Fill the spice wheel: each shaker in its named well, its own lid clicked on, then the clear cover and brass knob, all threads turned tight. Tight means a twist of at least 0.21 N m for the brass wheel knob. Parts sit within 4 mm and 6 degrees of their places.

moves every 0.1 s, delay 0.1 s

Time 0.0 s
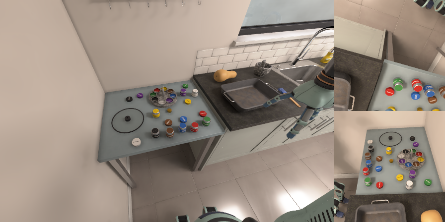C548 R616590321500600500400500496142t500418647i571541647m429541647e565509253

hold
B504501502
B514502508
B528505515
B541507522
B550510527
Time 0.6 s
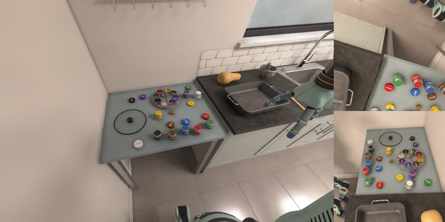C548 R615590321500600501400500496142t500418647i571541647m429541647e565509254

B556511531
B559511533
B558511532
B554511530
B546509525
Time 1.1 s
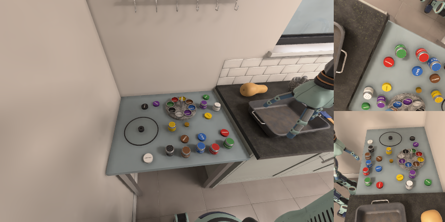C548 R615591321500600500400500496142t500418647i571541647m429541647e565509252

B536507520
B523504513
B510502506
hold
hold
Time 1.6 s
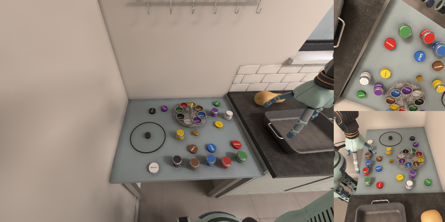C548 R616591321500600500400500496142t500418647i571541647m429541647e565509252

hold
hold
hold
hold
hold
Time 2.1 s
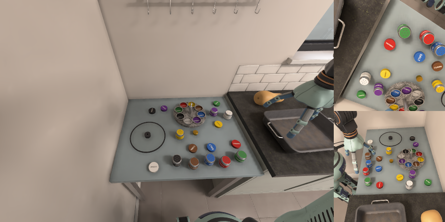C548 R616590321500600500400500496142t500418647i571541647m429541647e565509253

R497505507t500511500i491495500m509495500
R494512516t500512500i490494500m510494500
R490520526t500510499i491495499m509495499
R487526534t500507499i491495499m509495499
R485529538t500506500i490494500m510494500
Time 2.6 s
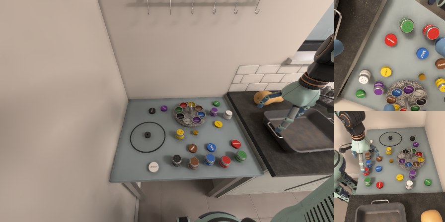C548 R611598331500600500400500496119t500432646i558534647m442533647e568512260

R485531540t500506500i489494500m511494500
R485531540t500506500i489494500m511494500
R484531540t500507500i490494500m510494500
R484531540t500508500i496497500m504497500
R485531540t500508500i496497500m504497500
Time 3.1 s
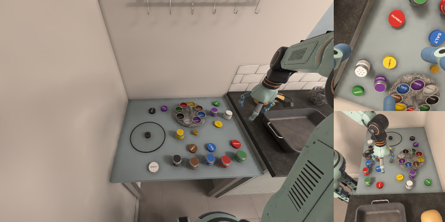C548 R602616353500600499400500496089t500443647i543525647m457525647e572521279

R485531540t500509500i496498500m504498500
R484530540t500509500
R484531541i488494499m512494499
R484531541i499499500m501499500
R484532541
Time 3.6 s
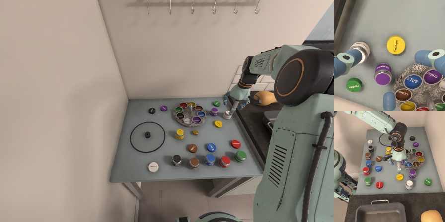C548 R593633376500600499400500496069t500454646i535520646m465520646e572537298

R485532540
R486532537
R487531534i501501500m499501500
R491526525
R495519515
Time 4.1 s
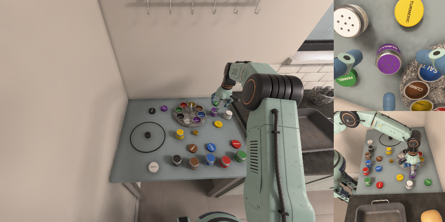C548 R586649394500600499400500496074t500454646i539522647m461522647e571558314

R498509506
R499503502
R500500500
hold
hold
hold
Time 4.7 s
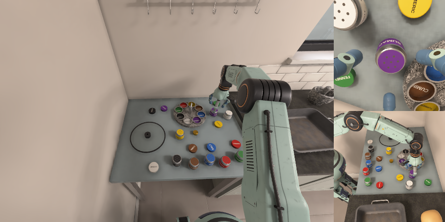C548 R585652396500600500400500496075t500454646i539523647m461523647e571560315

R500514498t500512500i490494500m510494500
R500527497
R500526498t500512500i490494500m510494500
R500518499t500503499i496498499m504498499
R499510499t500513496i483491494m517491494
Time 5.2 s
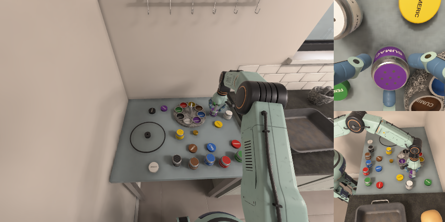C548 R585662395500600500400500496050t500468646i529517646m471517646e571564317

Rt500524490i471483485m530483485
Rt500531485i464479477m537479477
hold
R500498500m535479477
R500492500500499500500t500529486
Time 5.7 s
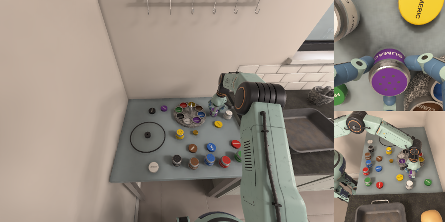C548 R585663395500600500400500496043t500471645i526514645m475515645e571564317

R497485498
R487480493500497500500
R476476487500495500500
R467475483500494500500
R463476480500493500500
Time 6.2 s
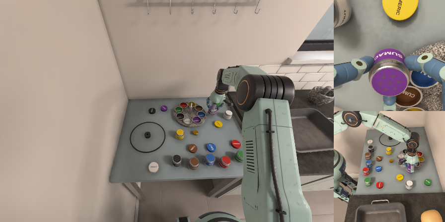C548 R576652390500600501401500489043t500471645i526514645m475515645e566552311

R462477479500492500500
R462478480500492500500
R464481481499493500500
R469486484499495500500
R478495489500497500500
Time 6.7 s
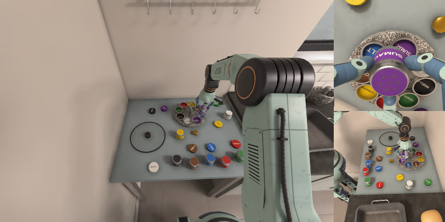C548 R556641379501600501403501476043t500471645i526514645m475515645e556538302

R487502493500498500500
R495503497499499501500
hold
hold
R500500500
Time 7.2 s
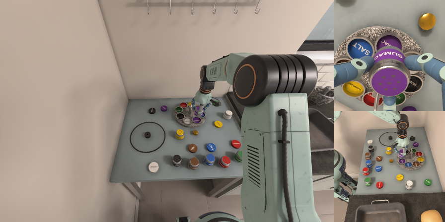C548 R553642377500600500403500474043t500471645i526515645m475515645e555537301

R500502500
R501514500
R501525501
R500529501i464481478
R500527500
R500520499
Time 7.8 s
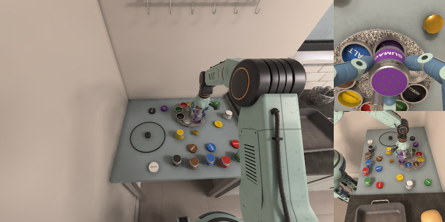C548 R553652377500600500403500474043t500471645i525515645m474515645e555542305

R500514500
R500507500
hold
hold
Rt500522490i472484485m528483485
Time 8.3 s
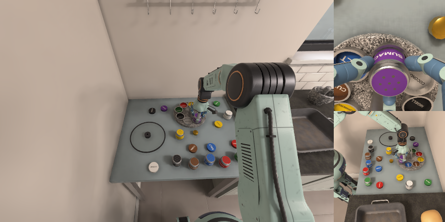C548 R553657377500600500403500474043t500471645i525515645m474515645e555544306

R500501500500501500500t500508498i490494497m510494497
Rt500499500i501500500m499500500
R500499500t500497500i502502500m498501500
R500493500t500496500i504502500m497502500
R500483500500501500500t500486500i512507500m488507500
R499469498501503500500t500487501i511506501
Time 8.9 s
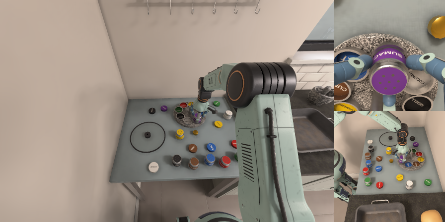C548 R553655377500600500403500475052t500466646i529517646m470517646e555542305

R497461494500506500500m492505501
R492465485500508500500
R486474475500510500500
R481486466499512500500
R477496458499515500500
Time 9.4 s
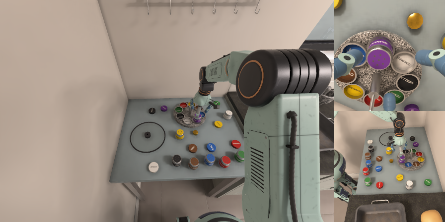C548 R548638369500600501401500489075t500455647i539523647m460523647e553529292

R476504456499516500500
R476507456499517500500
R476509457500517500500
R476509457500518501500
R477509457499518501500
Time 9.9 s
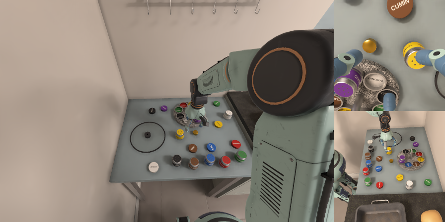C548 R535641345501600501402500521075t500455647i539523647m460523647e548520279

R476509457499517500500
R476509457499515500500
R476509456499515501500
R477511458499513501500
R479513461499510500500
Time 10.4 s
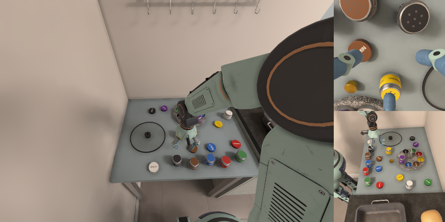C548 R522646321500600501413500549075t500455647i539523647m460523647e544516270

R485513472500506500500
R491511484500504501500
R496507493499502501500
hold
hold
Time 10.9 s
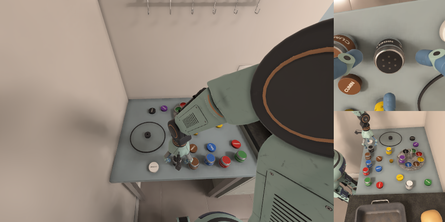C548 R517652310500600500418500557075t500455647i539523647m460523647e541516269

R500500500
R500503500t500506500i495497500m505497500
R500515500t500512500i490494500m510494500
R500526500t500512500i490494500m510494500
R500526500t500512500i490494500m511494500
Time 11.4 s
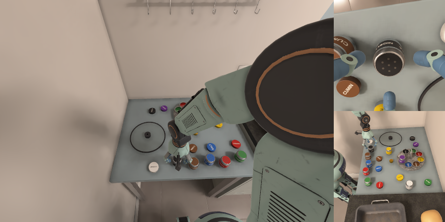C548 R517656310500600500418500557059t500463647i533519647m467519647e539519274

R500519500t500504499i494497498m506496498
R501510500t500514495i482490493m518489493
Rt500524489i470483483m530482483
Rt500530485i464479477m536479477
hold
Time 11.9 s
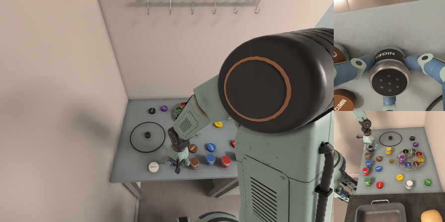C548 R517663310500600500418500557043t500471645i525515645m474515646e537521278

R500499500
R500491500
R500482502
R501471509500501500500
R502464518500503500500
R504467531500503500500
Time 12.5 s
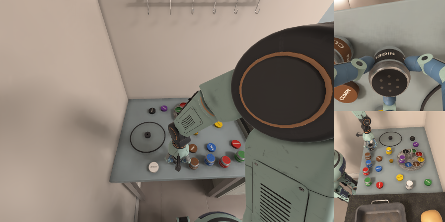C548 R517653312500600500418500558043t500471645i525515645m474515646e542517271

R506475542500503500500
R507485549500504500500
R507492551500505499500
R507494553501505499500
R507494552501505500500
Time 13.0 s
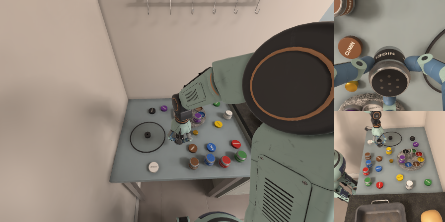C548 R520643337500600500423501564043t500471645i525515645m474515646e543521280

R507495551501505500500i466478477m535479477
R507495551501504500500
R507495551501504500500
R507495551501504500500
R506497550501503500500
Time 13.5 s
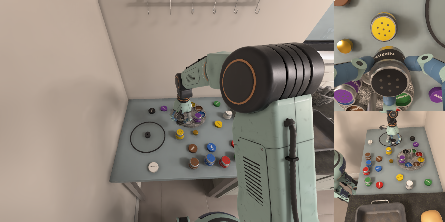C548 R524640366500600500429500570043t500471645i525515645m474515646e543533296

R506499546501503500500
R504504535
R503507522
R502504509
R500501502
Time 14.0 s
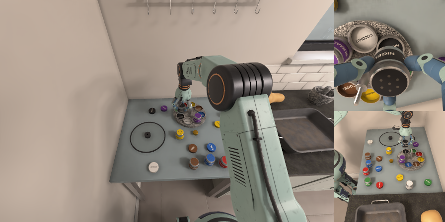C548 R526642384500600500431500573043t500471645i525515645m474515646e543545306

hold
hold
R500514501
R499527501
R499531501
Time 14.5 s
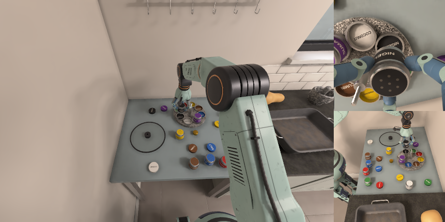C548 R526646385500600501431500573043t500471645i525515645m474515646e542548308

R499526500
R500521499
R500514500
R500507500
hold
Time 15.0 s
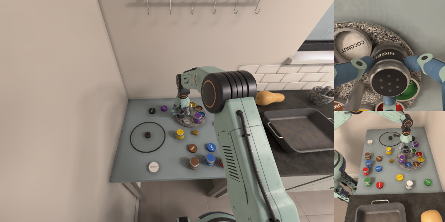C548 R526658385500600501431500573042t500471645i525515645m474515646e542552310

hold
R500500500500501500500t500515494i481488491m519488491
Rt500499500i499500500m501500500
Rt500498500i502501500m498501500
R500499500t500497500i503502500m497502500
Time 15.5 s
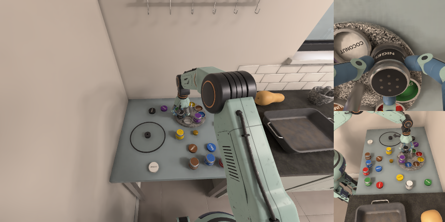C548 R526657385500600501432499573046t500469646i526515646m473516646e542552310

R500491500t500490500i509505500m491505500
R500480500500501500500t500485501i512507501m488507501
R502465500t500489501m491505501
R505456499
R515459500500501500500i502501500
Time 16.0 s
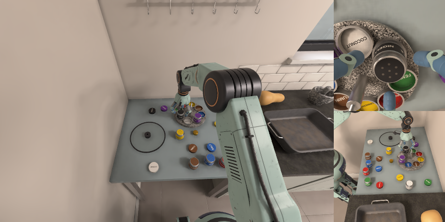C548 R526646385500600501433499574073t500455646i538522647m462522647e543546306

R527469501499502500500
R541484502499503500500
R551496503500503499500
R556504502500503499500
R554509502500504500500
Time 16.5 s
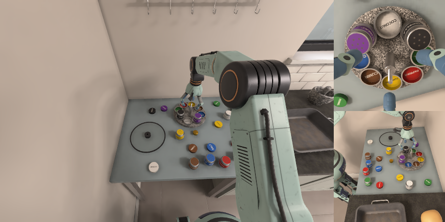C548 R546636386500600501436500577075t500454647i539523647m461523647e553542304

R554512502500504500500
R554512502500503500500
R554511502500503500500
R554511502500504499500
R555512502500504499500
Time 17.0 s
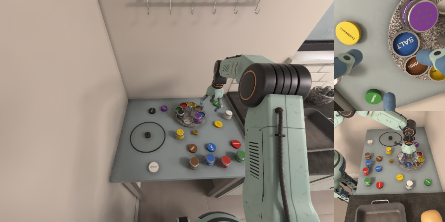C548 R576642387500600500441499581075t500454647i539523646m461523647e567546307

R554512502500503500500
R552513502500502500500
R548514502500502499500
R536515501
R521513501
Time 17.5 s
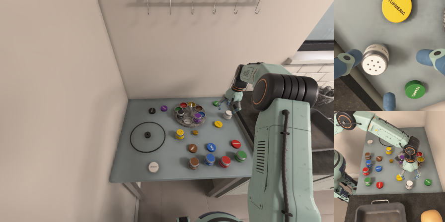C548 R604649388500600500445500584075t500454647i539523647m461523647e580556311

R510508501
hold
hold
hold
R498514500t500512500i490494500m510494500
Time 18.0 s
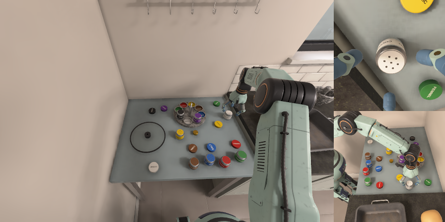C548 R608652389501600500445500584075t500454647i539523646m461523647e582558312

R497528500
R498528500t500512500i490494500m511494500
R499519500t500501500i499499500m502499499
R499509500t500509498i489493497m512493496
R500503500t500521492i475486489m525485488
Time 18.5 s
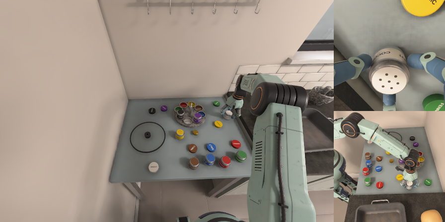C548 R607663389501600500445500584048t500468646i528516646m473516646e582563314

Rt500530486i465480479m535479478
R500500500t500531485i464480477m536479476
R500498500t500530485
R499491500
R497483499
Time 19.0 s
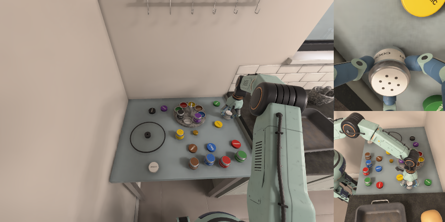C548 R607661389501600500445500584043t500471645i526515645m475515645e582562313

R486475497m536478476
R474470496
R463474494500501500500
R456479492
R453483491
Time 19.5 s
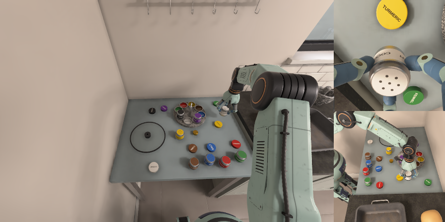C548 R592648386501600501446500584042t500471645i526515645m475515645e573549308

R451485491
R451487492
R452487492
R452487491
R451487491500501500500
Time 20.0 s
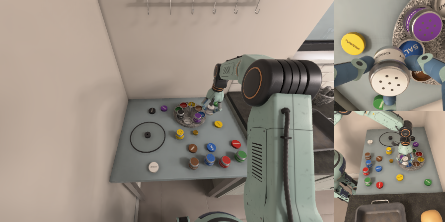C548 R565641381501600501446500584042t500471645i526515645m475515645e560539302

R451487491
R452490491
R457497493
R464505494
R476512496
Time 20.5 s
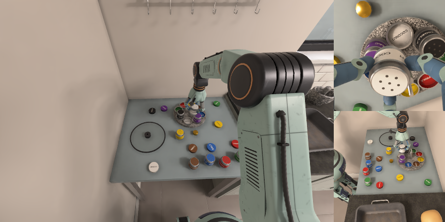C548 R540638376502600501447500585042t500471645i526515645m475515645e549536299

R489514498
R497510500
R500503500
hold
hold
R500513500
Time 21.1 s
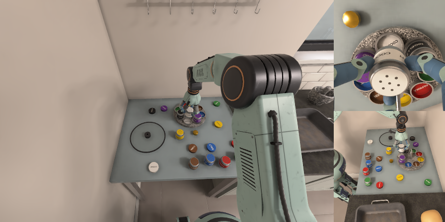C548 R537642376501600501447500585042t500471645i526515645m475515645e548537300

R500526500
R500530500
R501527500
R501521500
R500514500
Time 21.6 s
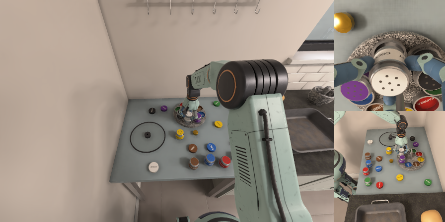C548 R538655375501600500447500585042t500471645i526515645m475515645e548543305

R500507500
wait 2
Rt500515494i480489491m520488491
Rt500499500i499500500m501500500
R500501500500501500500t500498500i502501500m498501500
R500500500t500496500i503502500m497502500
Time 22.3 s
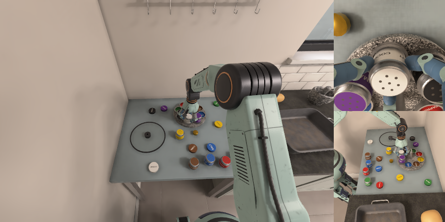C548 R538657376501600501447500585047t500469646i527516646m473516646e547544306

R500493500t500490500i509505500m491505500
R500484499t500486501i513507501m487507501
R500478498500501500500t500490501i509505501m490505501
R501478495m495502500
R505484483500502500500
